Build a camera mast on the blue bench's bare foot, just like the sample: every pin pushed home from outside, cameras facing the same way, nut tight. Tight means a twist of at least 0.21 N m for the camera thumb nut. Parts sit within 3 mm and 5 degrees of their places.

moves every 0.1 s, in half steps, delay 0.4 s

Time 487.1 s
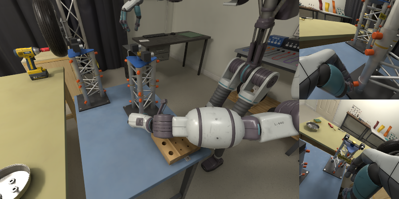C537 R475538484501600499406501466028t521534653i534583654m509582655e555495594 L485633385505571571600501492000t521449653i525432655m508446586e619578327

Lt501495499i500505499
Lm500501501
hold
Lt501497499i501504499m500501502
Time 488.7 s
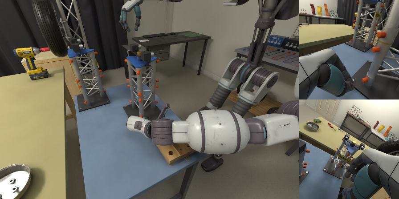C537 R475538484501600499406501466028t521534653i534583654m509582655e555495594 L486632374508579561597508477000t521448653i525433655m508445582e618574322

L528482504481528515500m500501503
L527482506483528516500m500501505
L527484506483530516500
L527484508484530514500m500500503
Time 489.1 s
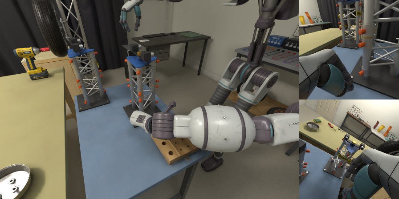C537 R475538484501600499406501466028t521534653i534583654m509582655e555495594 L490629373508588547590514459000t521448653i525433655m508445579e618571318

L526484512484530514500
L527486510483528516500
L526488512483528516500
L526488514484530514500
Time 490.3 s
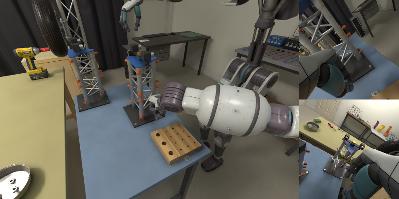C537 R475538484501600499406501466028t521534653i534583654m509582655e555495594 L507621378491599507539510408000t521449652i525432655m508445585e623564308

L521496518484532512500
L519496519484532512500
L519500519484530512500
L519500519484530512500
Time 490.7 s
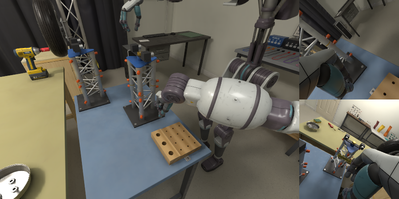C537 R475538484501600499406501466028t521534653i534583654m509582655e555495594 L513619382479598497512500401000t521449652i525432655m508445585e622561305

L519500519482532511500
L517500519482530509500
L512500514489518506500
L503500505498506502500
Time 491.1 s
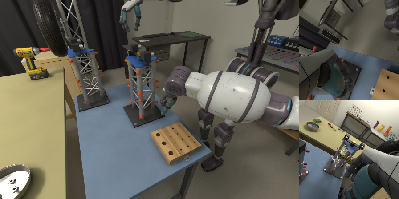C537 R475538484501600499406501466028t521534653i534583654m509582655e555495594 L516619385470595492492489401000t521449652i525432655m508445585e621560305

hold
hold
L509502509491514505500
L515502519484526510500
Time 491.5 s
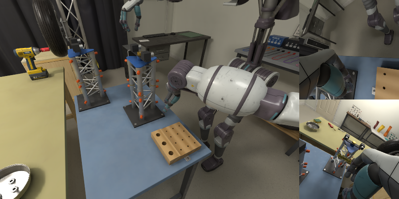C537 R475538484501600499406501466028t521534653i534583654m509582655e555495594 L519619389460591488474476407000t521449652i525432655m508445585e618559305

L516502525482530511500
L515504523482530511500
L517506523482530511500
L515506523482530511500
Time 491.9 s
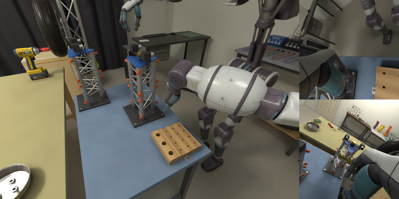C537 R475538484501600499406501466028t521534653i534583654m509582655e555495594 L520619389459590488470474408000t521449652i525432655m508445585e618559305

L514506525480530509500
L512506526480530509500
L512508528480530511500
L512510526480530511500
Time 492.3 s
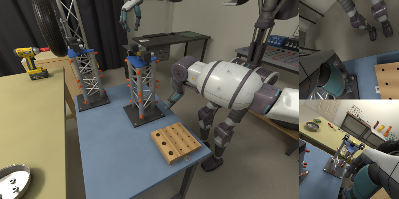C537 R475538484501600499406501466028t521534653i534583654m509582655e555495594 L523619394448584487454459422000t521449652i525432655m508445585e615558306

L512510526480530511500
L510510528480528513500
L510512528480528513500
L507512530480528513500
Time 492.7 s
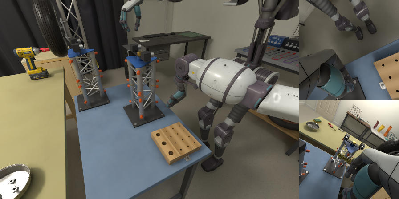C537 R475538484501600499406501466028t521534653i534583654m509582655e555495594 L525621400438577488442444441000t521449652i525432655m508445585e610558308

L507512532480528513500
L507514532480528513500
L505516531480526513500
L503516531480526513500
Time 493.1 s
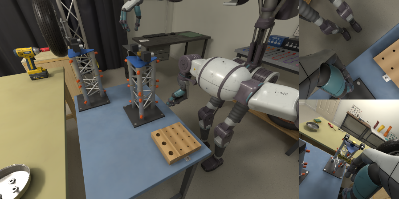C537 R475538484501600499406501466028t521534653i534583654m509582655e555495594 L527623406428569492437431465000t521449652i525432655m508445585e605559311

L503516533479528515500
L501516533479528515500
L499518532481526515500
L497520532481526517500
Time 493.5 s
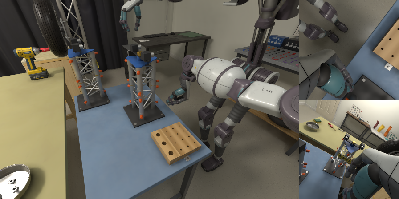C537 R475538484501600499406501466028t521534653i534583654m509582655e555495594 L528626413420561498440421490000t521449652i525432655m508445585e600561316

L497520534481526517500
L493518531481526517500
L488518526483526518500
L483516520483526518500
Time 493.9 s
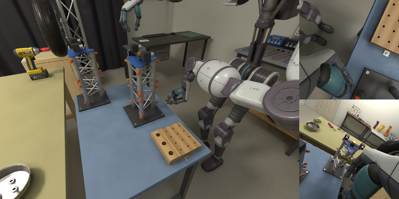C537 R475538484501600499406501466028t521534653i534583654m509582655e555495594 L528629420414551507450415514000t521449652i525432655m508445585e595562321

L479512507486520514500
L476506496491514509500
L473504490495508505500
L474502488500502502500
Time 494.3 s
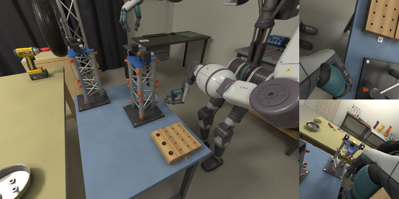C537 R475538484501600499406501466028t521534653i534583654m509582655e555495594 L525633427411541518467412535000t521449652i525432655m508445585e590563327

L483500491
hold
L500500500t501497500
hold
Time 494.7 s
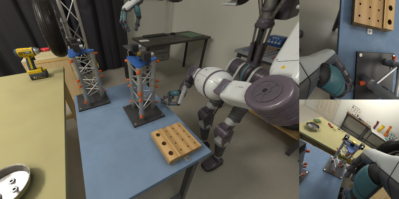C537 R475538484501600499406501466028t521534653i534583654m509582655e555495594 L520634428410535525479413545000t521449652i525432655m508445585e587561327

Lt501497499
L496500499
L492500501
L490500498
L492500499
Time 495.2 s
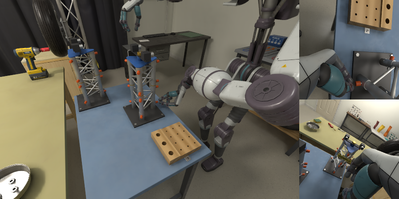C537 R475538484501600499406501466028t521534653i534583654m509582655e555495594 L518634427410535525478413545000t521448653i525432655m508445585e586560327

L494500497
L494498497
L494498497
L494500497
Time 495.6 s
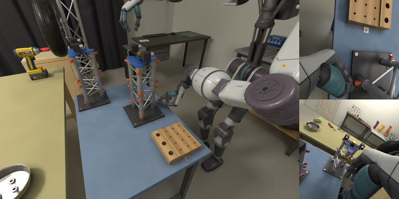C537 R475538484501600499406501466028t521534653i534583654m509582655e555495594 L516634427410535525478413545000t521448652i525432655m508445585e586560327

hold
L498500500
hold
hold
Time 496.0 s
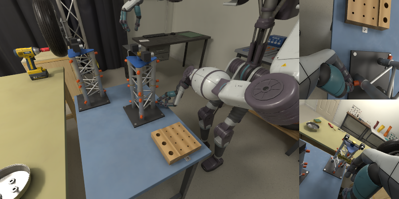C537 R475538484501600499406501466028t521534653i534583654m509582655e555495594 L515634426410535525478413545000t521448652i525432655m508445585e586560327

hold
hold
hold
hold
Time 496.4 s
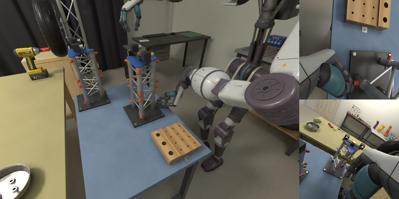C537 R475538484501600499406501466028t521534653i534583654m509582655e555495594 L515634426410535525478413545000t521448652i525432655m508445585e585559327

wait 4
L521500509
L540496519500498500500
L538470518500498498500
L522442512501498496500t500498500
L507420507501498496500
L499410504t500498499
L502410502
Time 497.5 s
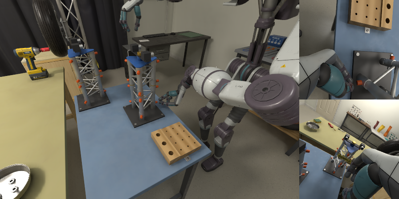C537 R475538484501600499406501466028t521534653i534583654m509582655e555495594 L519634428410535525478413545000t521448652i525432655m508445585e586561328

L506424503500500502500
L494448497499502504500
L482470489499502504500
L472486485
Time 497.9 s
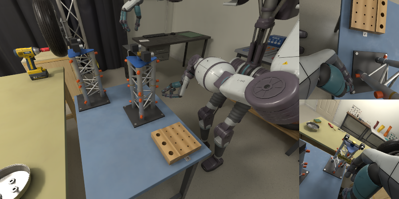C537 R475538484501600499406501466028t521534653i534583654m509582655e555495594 L522618430410538524476414544000t521449653i525432655m508445585e584557326

L474496488500500502500
L483500491
hold
hold
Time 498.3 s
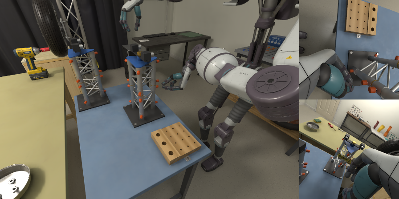C537 R475538484501600499406501466028t521534653i534583654m509582655e555495594 L521606429410536525477413545000t521449652i525432655m508445585e581552323

hold
L496500499
L492500497
L490500496
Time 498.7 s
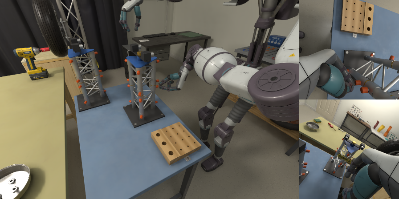C537 R475538484501600499406501466028t521534653i534583654m509582655e555495594 L517605427410536525478413545000t521449652i525432655m508445585e581551322

L492500497
L496500497
L496500497
L496500497
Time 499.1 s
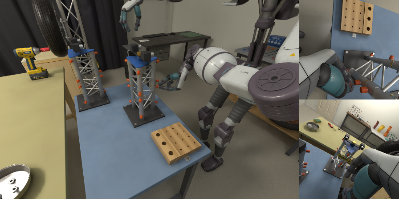C537 R475538484501600499406501466028t521534653i534583654m509582655e555495594 L516605427410536525478413545000t521449652i525432655m508445585e580550322

L496500497
hold
hold
Lt501497500
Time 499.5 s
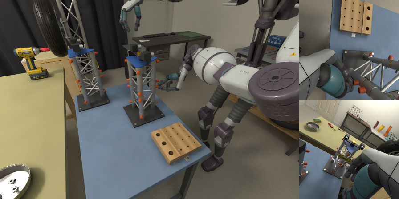C537 R475538484501600499406501466028t521534653i534583654m509582655e555495594 L515605426410536525478413545000t521449652i525432655m508445585e580550322

hold
hold
hold
hold
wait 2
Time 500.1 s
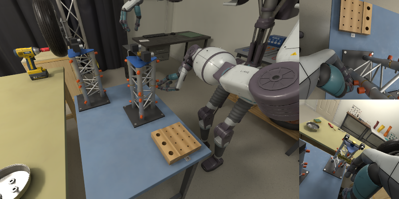C537 R475538484501600499406501466028t521534653i534583654m509582655e555495594 L515605426410536525478413545000t521448653i525432655m508445585e580550322

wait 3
L521500509
L540496519
L540474519t500498499
L524454512500502500500
L504456503
L487470494500502500500
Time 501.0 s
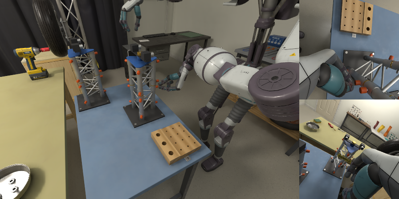C537 R475538484501600499406501466028t521534653i534583654m509582655e555495594 L518605427410536525478413545000t521448653i525432655m508445585e580550322

L478484488
L476494488
L483500493
hold
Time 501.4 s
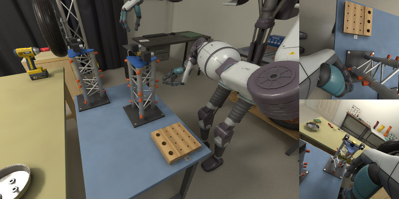C537 R475538484501600499406501466028t521534653i534583654m509582655e555495594 L522597429410536526478413545000t521449653i525432655m508445585e579550322

hold
hold
L496498497
L493498495500498502500
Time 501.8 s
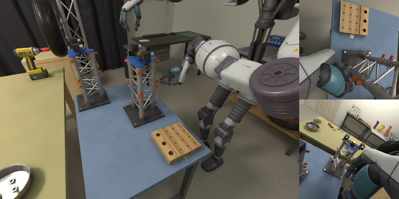C537 R475538484501600499406501466028t521534653i534583654m509582655e555495594 L518596427410536526479413545000t521449653i525432655m508445585e578547321

L491500494
L492500497
L494500497
L496500497
L496500497
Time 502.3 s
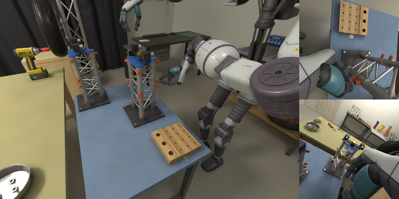C537 R475538484501600499406501466028t521534653i534583654m509582655e555495594 L517596426410535526479413545000t521449653i525432655m508445585e578547321

L494500499
hold
L498500500
hold
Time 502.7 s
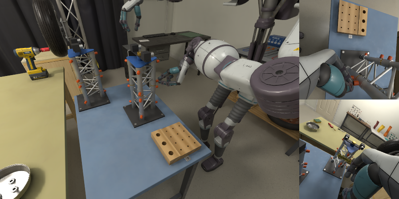C537 R475538484501600499406501466028t521534653i534583654m509582655e555495594 L516596426410535525479413545000t521449653i525432655m508445585e578546320

hold
hold
hold
hold
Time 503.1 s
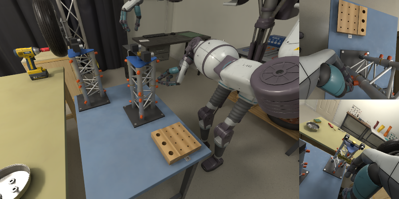C537 R475538484501600499406501466028t521534653i534583654m509582655e555495594 L515596426410535525479413545000t521449653i525432655m508445585e578546320

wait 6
L523500510t501499499i501502500m500500501
L544500519502498498500t501504500i500497500m500500503
L551502510507488495500t500512500i499491500m500500506
L542502493513476492500t500514500i498488500m500500507
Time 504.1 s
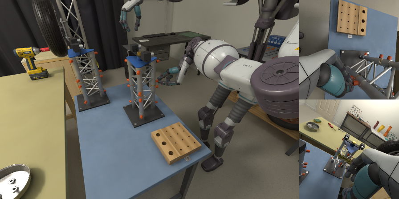C537 R475538484501600499406501466028t521534653i534583654m509582655e555495594 L515596426410535525479413545000t521449653i525432655m508445585e578546320

L524502463518472489500t500511501
L505502434518470489500
L494502412518470489500i499499500
L492502401518470489500
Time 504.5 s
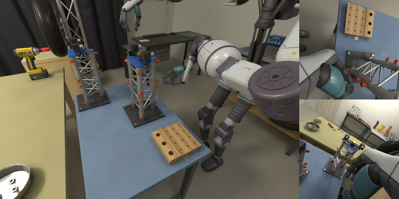C537 R475538484501600499406501466028t521534653i534583654m509582655e555495594 L525596427409537519472412538002t521458652i524425655m508446591e581551322

L488498399520470489500t500499500
L488494399520470489500
L492492397518470489500
L494492400518470489500
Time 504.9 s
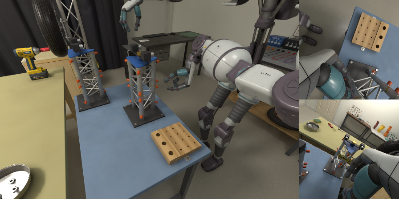C537 R475538484501600499406500466028t521534653i534583654m509582655e555495594 L524597409410543504458411517010t521464653i523420655m508445593e593549310

L497492402518470489500
L501490407518472489500
L504488412518472489500
L506486414518470489500
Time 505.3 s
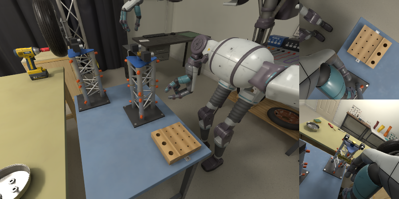C537 R475538484501600499406500466028t521534653i534583654m509582655e555495594 L523596388414550492450414497009t521463653i523420655m508445593e604544300

L509486418518470489500
L512486425518470489500
L515486430518470489500
L517486432518470489500
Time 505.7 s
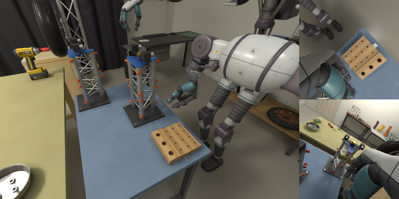C537 R475538484501600499406500466028t521534653i534583654m509582655e555495594 L524594368422559481446420473009t521463653i523420655m508445593e617536290

L520486436518470489500
L522486441518470489500
L523486445518470489500
L523486447518470489500
